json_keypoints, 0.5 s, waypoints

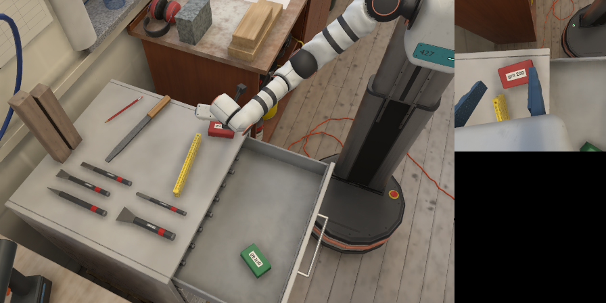R 302 -500 940, -48 -11 -87, -23 97 0, 96. Camera 982 -171 1893, -49 -26 -83, -42 91 -4
{"arm": {"points": [359.5, -486.7, 1043.8, 314.9, -556.5, 939.4, 288.3, -443.6, 939.7]}}

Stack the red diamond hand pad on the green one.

{"arm": {"points": [356.1, -480.9, 982.3, 311.0, -551.5, 878.6, 284.0, -438.7, 878.4]}}
